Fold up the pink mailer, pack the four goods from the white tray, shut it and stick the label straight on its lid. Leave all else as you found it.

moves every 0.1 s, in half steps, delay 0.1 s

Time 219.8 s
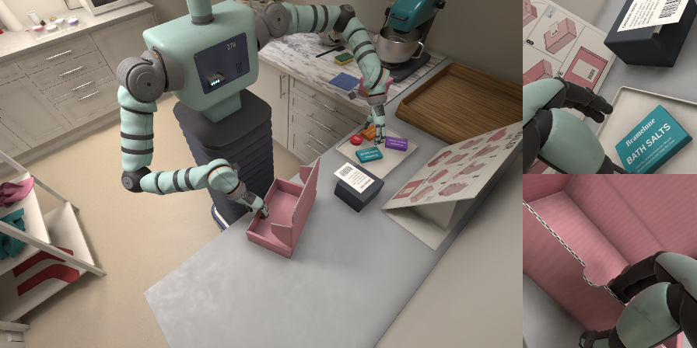C552 R480680346500600500590500456032t513517605i518562605m503562606e386648363 L591667417500600499478500598074t513504605i517418605m504418605e569598506

Rt500503500i500497500m500496500
Rt500505500i500495500m500494500 L497496500
Rt500505500i500495500m500494500
Rt500505500i500495500m500494500
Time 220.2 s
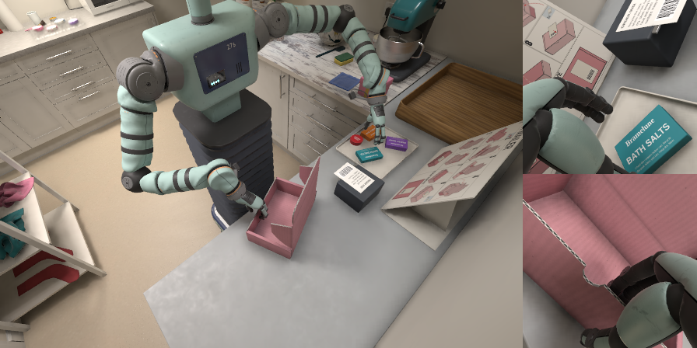C552 R480680346500600500590500456025t513520605i518558605m503558606e386648363 L591667417500600500479500598074t513504605i517418605m504418605e569598506

Rt500505500i500495500m500494500
Rt500505500i500495500m500494500
Rt500505500i500495500m500494500
Rt500505500i500495500m500494500
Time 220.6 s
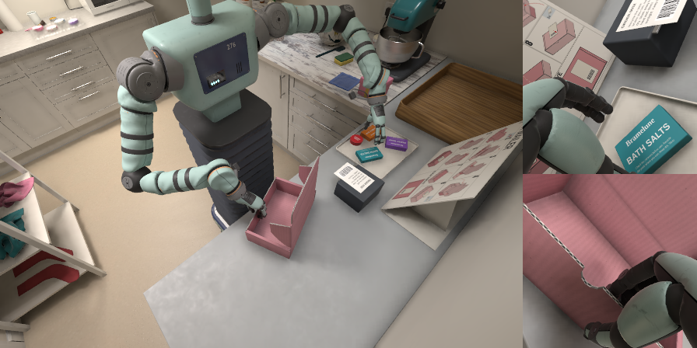C552 R480680346500600500590500456013t513526605i518552605m503551606e386648363 L591667417500600500479500598074t513504605i517418605m504418605e569598506

Rt500506500i500494500m500493499
Rt500506500i500494500m500493499
Rt499506500i500494500m500499500
Rt500502499i500497499m500499499
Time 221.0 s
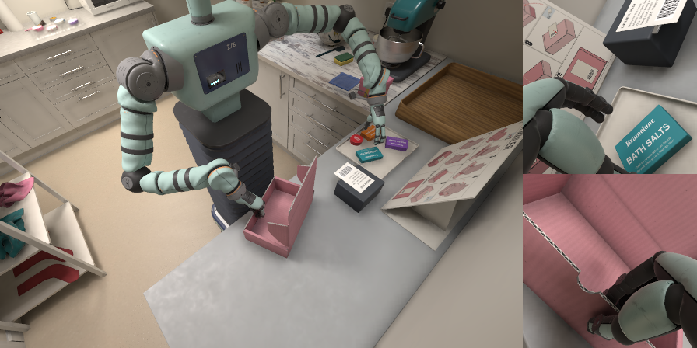C552 R480680346500600500590500456001t513531605i518546606m503545606e386648363 L591667417500600500479500598074t513504605i517418605m504418605e569598506

Rt501509496i500495497m501496498
Rt502517493i499491495m501493497
Rt502520491i499488494m501492496
hold
hold
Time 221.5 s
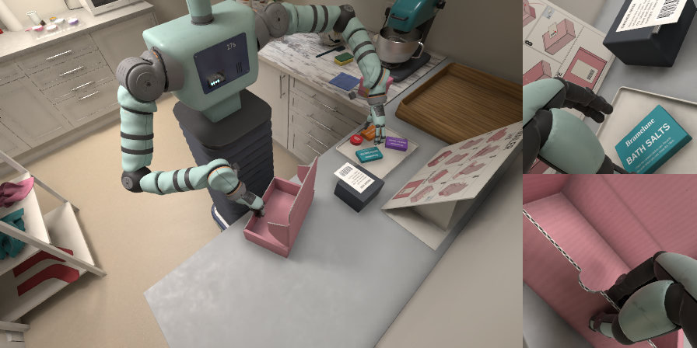C552 R480680346500600500590500456000t513534604i518544605m504544605e386648363 L591667417500600500479500598074t513504605i517418605m504418605e569598506

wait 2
R496496501 L496496501
L496496504
hold
R497498500
hold
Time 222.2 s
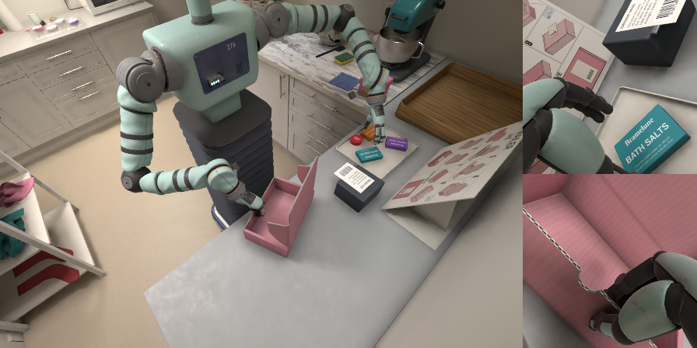C552 R480680346500600500590500456000t514534604i519544605m504544605e386648363 L591667418500600500479500598074t513504605i517418605m504418605e569598507

hold
R498498504500504500500
R502498509500510500500
R508498517500516500500
R510496523500522500500
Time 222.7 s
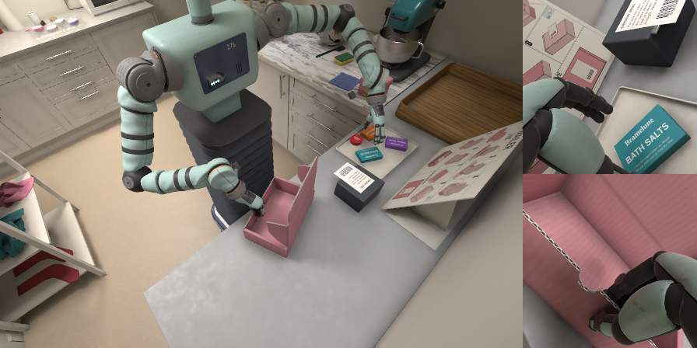C552 R480680346500600500588500452000t513534604i519544605m504544605e387649364 L591667417500600500479500598074t513504605i517418605m504418605e569598507

R513496526500526500500
R513496526500528500500
R513498526499528499500t503519491i498489495m500491495
R513498526499526499500
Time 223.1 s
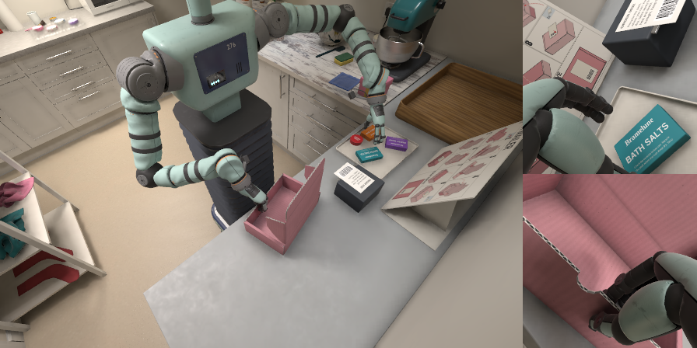C552 R483680352500600500577500437000t513534604i519544605m504544605e393655373 L591667418500600500479500598074t513504605i517418605m504418605e569598507

R510498523500522500500
R508498517500518500500
R504496510500512500500
hold
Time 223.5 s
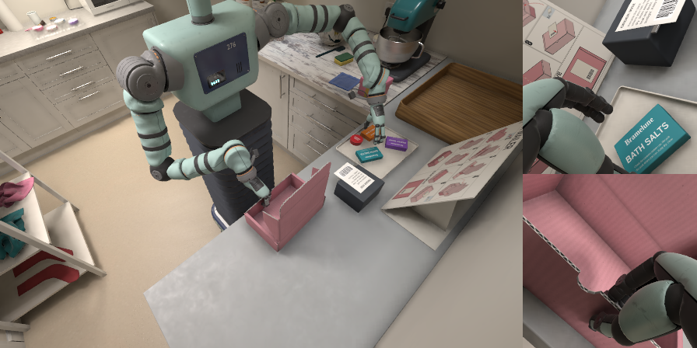C552 R486680357500600500565500424000t513534604i517544605m504544605e400659382 L591667418500600500479500598074t513504605i517418605m504418605e569598507

hold
hold
hold
Rt503518493i500491496m500492496 L501514489t500501500
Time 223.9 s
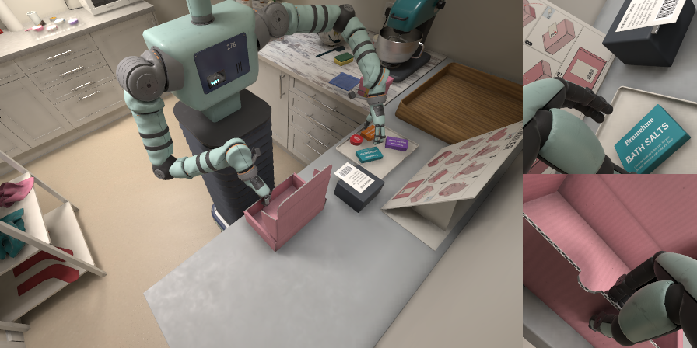C552 R486680357500600500564500423000t513534604i517544605m504544605e401659383 L591667418500600500479500598074t513504605i517418605m504418605e569598507

Rt502515494i500492497 L504532478
Rt502514495i499493498m500493497 L506546471
Rt502513495i499494498 L506556471
R497498500m500494497 L503554479
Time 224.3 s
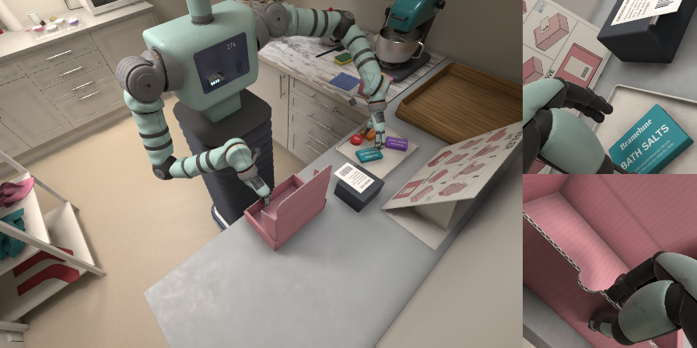C552 R486680357500600500564500423000t514533604i518544605m504544605e401659383 L592674413500600500479500598075t513505605i517418605m504418605e569605502

Rt502512496 L499546490
Ri499495498 L497536497
L497526500
Rt502512496 L497512503
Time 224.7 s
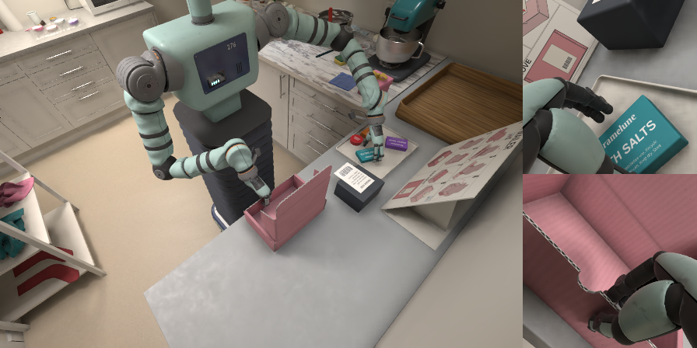C552 R486680357500600500564500423000t514533604i518544605m503544605e401659383 L593685410499600500479500598075t513505605i517418605m504418605e568613497

hold
Rt502511496
Rt501509497i500497499m500496498 Lt500498500i500502500m500503500
Rt500503499i500499499m500499499 Lt500492500i500508500m500508500
Rt500499500i500501500m500501500 Lt500489500i500511500m500512500
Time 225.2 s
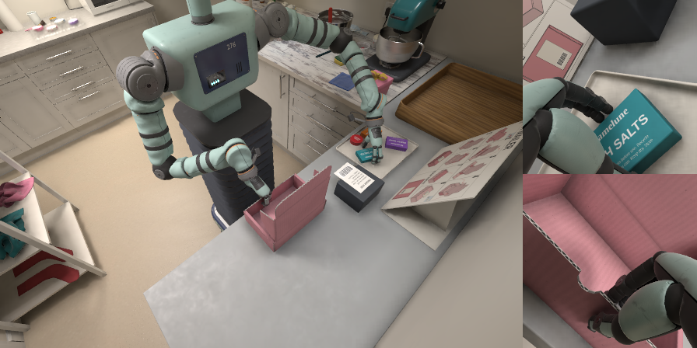C552 R486680357500600500564500423000t514533605i517544605m503544605e401659383 L593687410500600500479500598074t513504605i517418605m504418605e567614496

Rt500499500i500501500m500501500 Lt500490500i500510500m500510500
Rt500498500i500502500m500502500 Lt500497500i500504500m500505500
Rt500498500i500502500m500502500 Lt500501500i500499500m499500500
Rt500495500i500506500m500507500 Lt500497500i500502500m500501500
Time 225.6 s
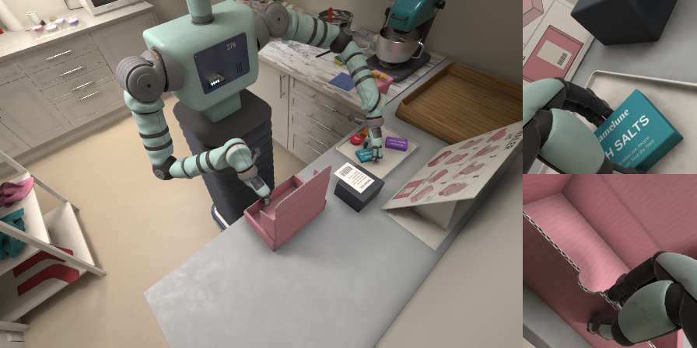C552 R486680357500600500564500423002t513531605i517546605m503546606e401659383 L593687410500600500479500598054t513495605i517429606m504429605e567614496

Rt500490500i500511500m500511500 Lt500492500i500505500m500502500
Rm500510500 Lt500490500i500507500m500504500
hold
Lt500490499i500507499m500505499
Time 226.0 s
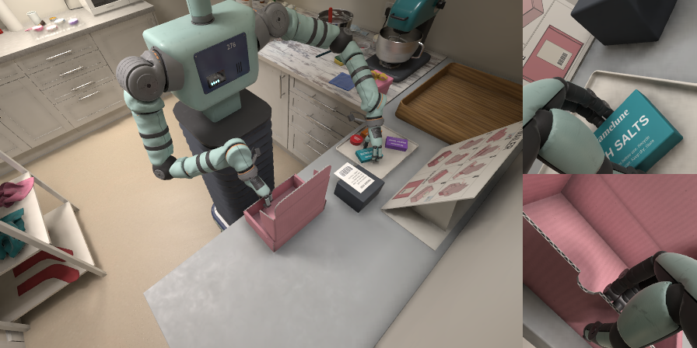C552 R486680357500600500564500423020t513523605i517555605m503555605e401659383 L593687410500600500479500598052t513494605i517429606m503429605e567614496

Ri500501500
Lt501489499
Li500506500
L497496500
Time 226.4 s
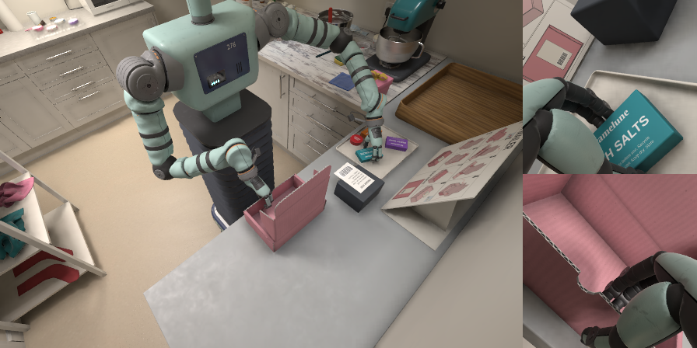C552 R486680357500600500564500423025t513520605i518558605m503558606e401659383 L593687410500600500479500598051t513494604i518430605m503430605e567614496

hold
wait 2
R496476501i500501500m500501500 L497474500
R492454500 L497448500
R477446489505494493500e491496490 L497428500500502500500
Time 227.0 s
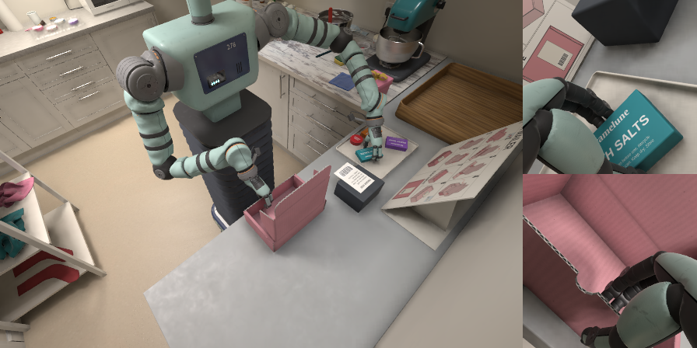C552 R486678357500600500564500423025t513520605i518558605m503558606e401659383 L593685410500600500479500598051t513494604i518430605m503430605e568613497

R460448477509488486500 L494414500500504500500
R445462463515484481500 L485408495
R437478457518482478500 L472414490
R434484454520480477500 L443440479500494500500
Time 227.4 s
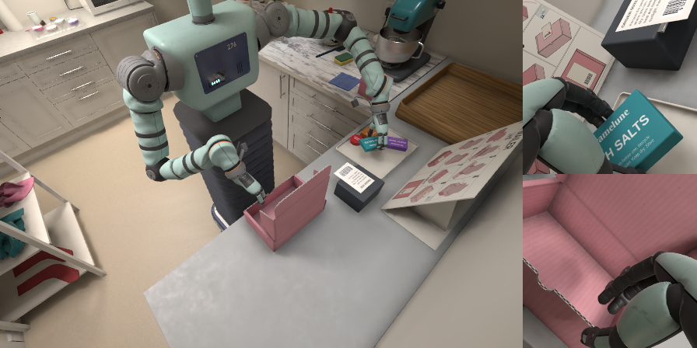C552 R479668353509599508570499428026t513520605i518559605m503559606e393657379 L592668410500600499480500598051t513494604i518430605m503430605e570603500

R436486453520480477500t500498500i500502500m500502500 L414470467501488501500
R441492443521482478500t500492500i500508500m500508500 L401488462501486501500
R446500431522482480500t500487500i500513500m500513500 L400498461500486500500
R449508419525482483500t500483500i500516500m500516500e469462466 L399498459500486500500
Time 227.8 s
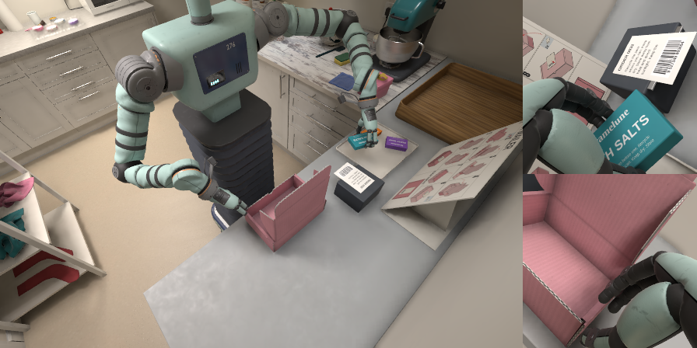C552 R466665342523594525580497439031t513518605i518561605m503561606e373648373 L575660404500600500473500596051t513494604i518430605m503430605e571602498

R457512410526482484500t500482500i500517500m500517500e498472456 L399498459499486501500
R478516410528482486500t500482498i500517499m500518499e528482445 L399498459499486501500
R503518414525484486500t500487498i500512498e559490437 L397498461500486500500
R543520432521486487500i500506499e584496438 L400498461500484500500
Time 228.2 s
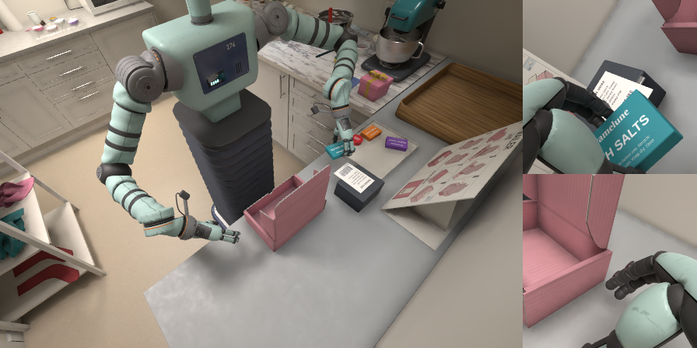C552 R458668323529584547587498451073t513497605i518583605m503582606e372641363 L553661394500600500463500593051t513494604i518430605m503430605e570613486

R573522450516490491500e601498444 L402500459499484501500
R576518464510492496500i500501500e596496457 L405504454499486501500
R561512478506494497500 L409508450501486501500
R533508492 L414512443500486500500
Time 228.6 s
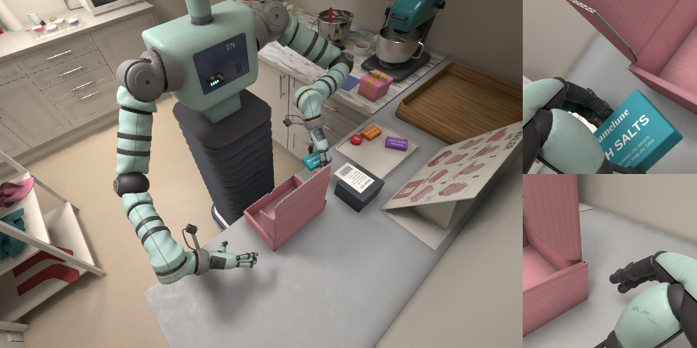C552 R470672310530574560591497458081t513490603i518589604m503589605e392640351 L531662384500600500452500588051t513494604i518430605m503430605e563626466

R508500500500500500500 L416514436500486500500
L416512433500486500500
L419514433500486500500
L429512427497488500500e426502418
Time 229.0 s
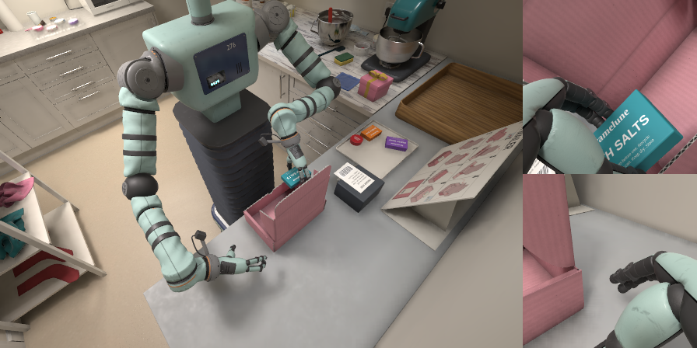C552 R474674309530573562591497459081t513490603i518589604m503589605e397639349 L513665370500600501443499582051t513494604i518430605m503430605e547635445

L439508417497492500500e433484420
L451504410e438470422
L462506410e443462428
L474532429e452470449
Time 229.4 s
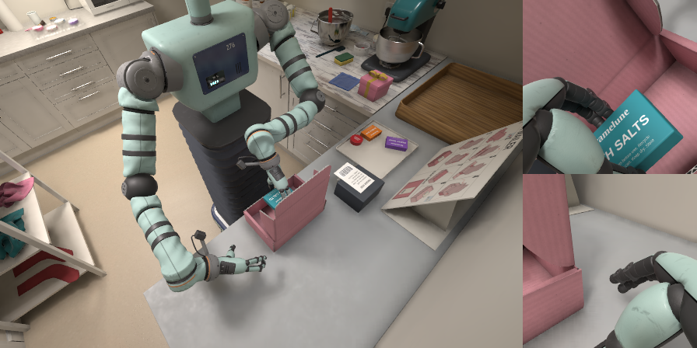C552 R474674309530573562591497459081t513490603i518589604m503589605e397639349 L498668351500600500438500578051t513494604i518430605m503430605e531632427

L484560455e466478466
R501496504 L495572480e484478477
L503570497e495482483
L507550502e496488490
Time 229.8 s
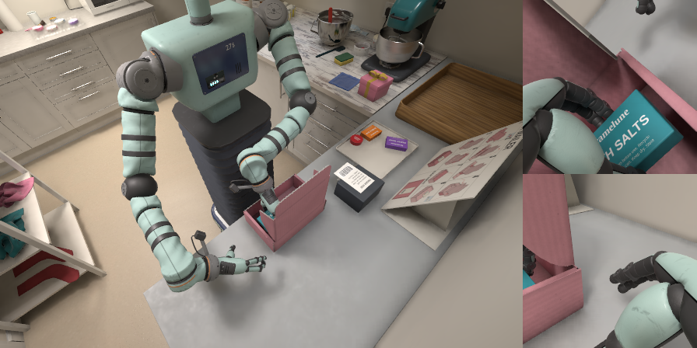C552 R474674309530573562591497459081t513490603i518589604m503589605e397639349 L493680339501600500438500578051t513494604i518430605m503430605e523626418

L505528503e496494493
L503508503
hold
hold
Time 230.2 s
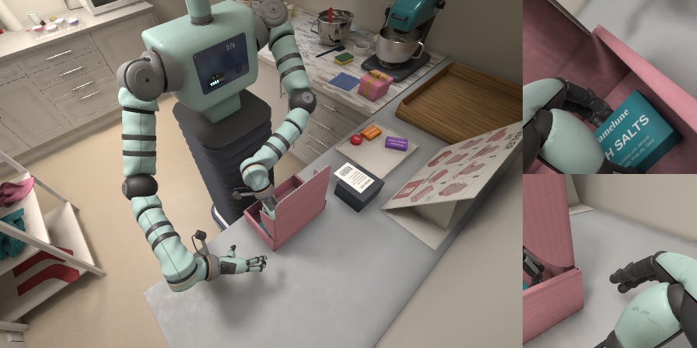C552 R475674309530573562591497459081t513490603i518589604m503589605e397639349 L494688339500600500438500578051t513494604i518430605m503430605e522625417

Lt499490500
L503498503
R501496504 L504498504
L505496506
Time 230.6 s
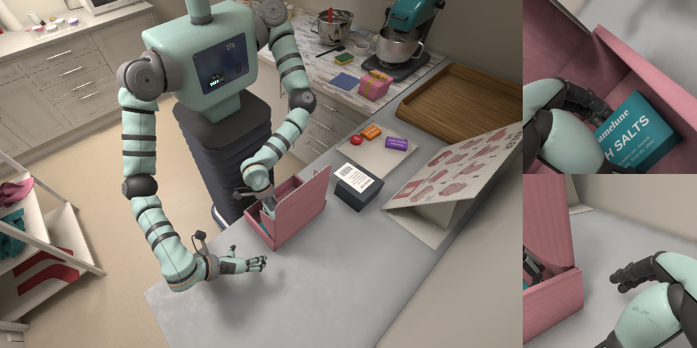C552 R474674309530573562591497459081t513490603i518589604m503589605e397639349 L494688339500600500438500578051t513494605i518430605m503430605e523625417

R501496504
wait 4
Lt501489500
hold
hold
hold
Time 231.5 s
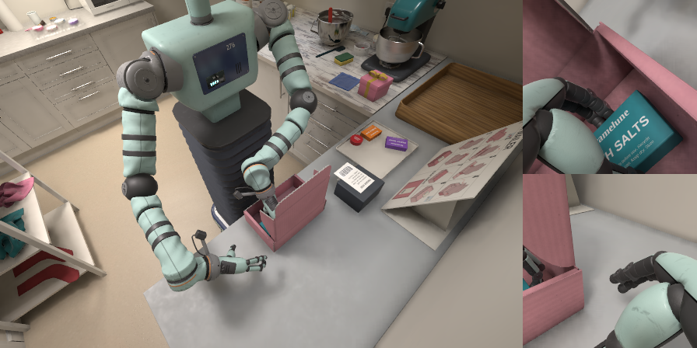C552 R475674309530573562591497459081t513490603i518589604m503589605e397639349 L494688340500600500438500578051t513494605i518430605m503430605e523625417

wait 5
L497496503e490516507
Le476542521
Le466556531
Le457554533
